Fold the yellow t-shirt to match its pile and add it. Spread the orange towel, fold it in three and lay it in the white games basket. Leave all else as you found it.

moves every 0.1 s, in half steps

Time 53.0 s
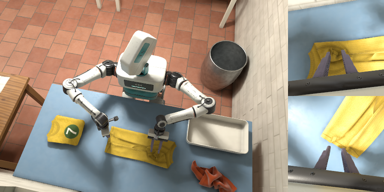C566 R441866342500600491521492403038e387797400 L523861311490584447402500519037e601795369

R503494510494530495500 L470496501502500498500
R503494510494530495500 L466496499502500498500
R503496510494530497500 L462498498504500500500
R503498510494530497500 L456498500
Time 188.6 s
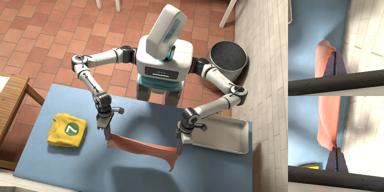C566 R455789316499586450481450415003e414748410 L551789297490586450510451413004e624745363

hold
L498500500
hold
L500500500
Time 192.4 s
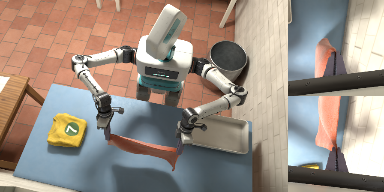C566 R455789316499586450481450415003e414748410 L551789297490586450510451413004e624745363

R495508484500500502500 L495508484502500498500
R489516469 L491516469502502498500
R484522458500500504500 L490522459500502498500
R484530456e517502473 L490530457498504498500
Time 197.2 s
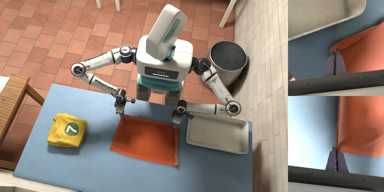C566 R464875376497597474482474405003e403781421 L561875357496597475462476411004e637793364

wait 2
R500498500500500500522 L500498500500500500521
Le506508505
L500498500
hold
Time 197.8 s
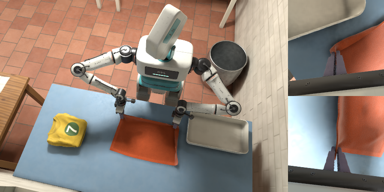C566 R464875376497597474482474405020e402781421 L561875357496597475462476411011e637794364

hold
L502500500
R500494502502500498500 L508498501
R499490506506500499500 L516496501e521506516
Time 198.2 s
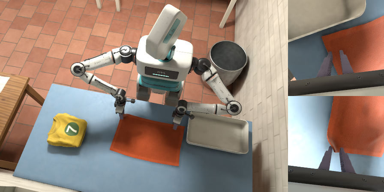C566 R464874376498597476482476405025e402780421 L563874357496597475462476411025e638794365

R499488506506500499500 L518492502
R499486506506500499500 L518492502
R497486506506500499500 L518490500
R499488508508500499500 L520490500
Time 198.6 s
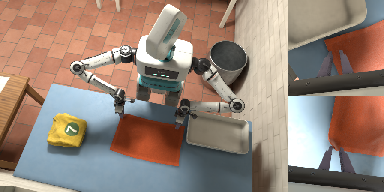C566 R464872377499598480481480404025e402779422 L566873358496597475462476411025e643793369

R499488506508500501500 L518492502
R499486506506500501500 L516492501
R500488504504500498500 L512488499500502500500
R500486500502502498505 L506482499500506498506
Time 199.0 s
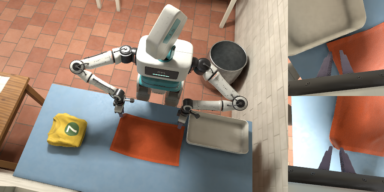C566 R463869379499599485481485403025e402777423 L570870358495597475461476411025e647791372

R500476496504504498500 L502470500502512496500
R501468494504506498509 L502458498504518496510
R503464494504510498500 L504454496505522494500
R507464493506512497500 L503456494505524494503
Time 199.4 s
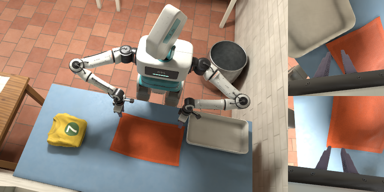C566 R464863378500599487476488404034e402774423 L570862357496597478450479416035e648787372

R509472489504512496500 L499464490505526494500
R511478487500512496500 L499472486503526494500e498476496
R515482487499512494500 L498474482503526494500e497476494
R519484486499512494503e503488490 L496474478503526494500
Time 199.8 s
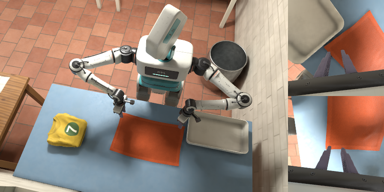C566 R466857375502599489467490406034e403772421 L570855355496598482433483428035e648781371

R526486484497512494500 L497476472503526494500
R532486483497512494504 L495480469502528496503
R536486483499512494500 L493482465502528496500
R538488481499514494500 L494482461502526496500
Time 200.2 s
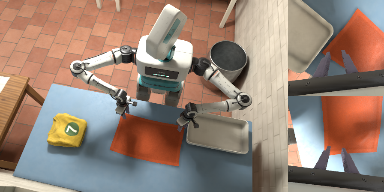C566 R474854371506599486456490410038e405770416 L569850347496599485417488445038e646779370

R542490480499514494500 L492484457503526494500
R548492480497512494500 L492488455503526494500
R552494479497512494500 L491490449502526496500
R554494477499512494500 L491492447502526496500
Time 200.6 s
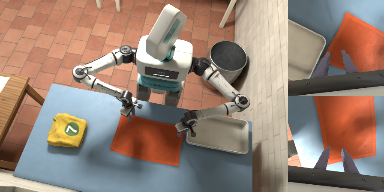C566 R485852366509598484447491415038e410770407 L567847336497599488408492462038e642777366

R552496479498512496500e532494453 L491494449500524496500
R546496482498510496503e534492459 L492496455500520496500
R533498487498506496500 L495498467500514498500
R521500492498504498500 L496498480500508498500
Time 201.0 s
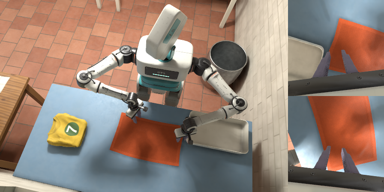C566 R494851363510598482442492419040e417769398 L566847327498599490403495475038e637777363

hold
R502500498
hold
hold
hold
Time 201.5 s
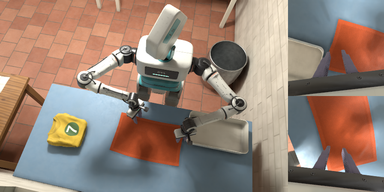C566 R494851363510598482441491420041e418769397 L565846327498599490403496475038e637777362

hold
R494500499 L494500503500504502500
R486500495500502498500 L487500511498508502503
R475500490500504498500 L474502520496514502500
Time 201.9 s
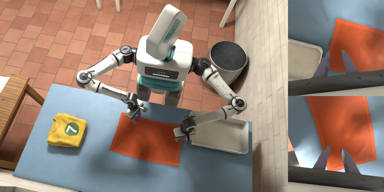C566 R492851362511598482440492420041e416769398 L563846329497599488402494480038e637777362

R465500487502506500500 L461502529496520504500e487492493
R459500484502508500500 L451500536493524505500e483492490
R453500482502508500500 L444500541493526505500e481500488
R452502479502508500500 L440504543493528505500
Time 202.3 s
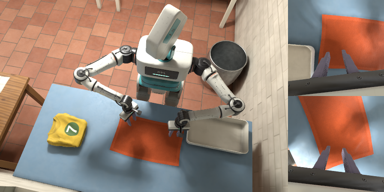C566 R483851358510598483436493423041e412770404 L552847337491598485400490499041e633776360

R454502478502508500500 L440504541493530505500
R458502476502508500500 L440504541493530505500
R460502476502508500500 L438504538493528505503
R460502476502508500500 L438504538495528506500
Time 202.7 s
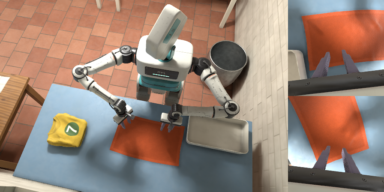C566 R474852353509598484431495427041e409771408 L538848345484597483403487521041e626778356

R462502476502508500500 L438504538495528506500
R464504475502508500500 L436504536493528507500
R466504475502508500503e502496498 L437506534493528507500
R470504473502508500500 L437506532491526505500
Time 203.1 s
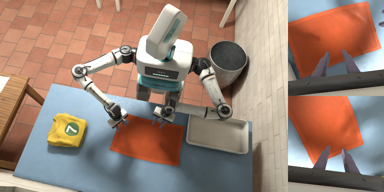C566 R467853348508599486428496431041e408771409 L526848352476596482410485540044e616780352

R473502471502508500500 L437506532489524505500
R475504472502510500500 L437508532489520505500e441506488
R477504472502510500500 L435510530489518505500e437500490
R481504470502508500500 L433512530489518505500e432506494
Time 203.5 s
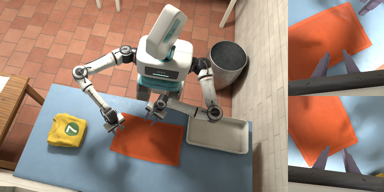C566 R460853341508599487422498437044e409771408 L510851360470593479419486557044e603781350

R485504468502508500500 L433514530488518503500
R487506469502508500500 L435516528488518503500
R487508469502508500500 L435518528489518505500
R489512469504508500500 L433518528489518505500
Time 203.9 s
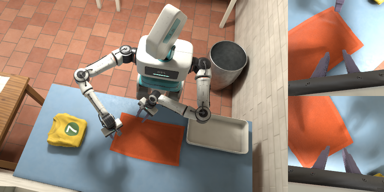C566 R458855335507599489419499441044e412772403 L497854366465590475426490567044e588784349

R489518467504508502500 L431520528487520505500
R489522465502508502500 L431522528487520505500
R489524467502510500500 L431524528489518505500e436510516
R489526465504510500500 L429524528489518505500
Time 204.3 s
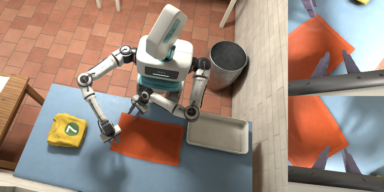C566 R455860326506599492415500448044e416775398 L480860373458587473439495579044e573787352

R491528465504508502500 L429522526489518505500
R493528469502506502500 L438522522489516505500
R492524473502506502500e522508478 L446520517492514503500
R496516480 L461514512494510503500
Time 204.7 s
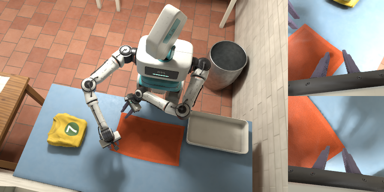C566 R453866320504600494412501452044e422778391 L467864377453583472448499585044e562790357

R497508488500504500500 L477508508496506502500
R498504496 L492504503
hold
hold
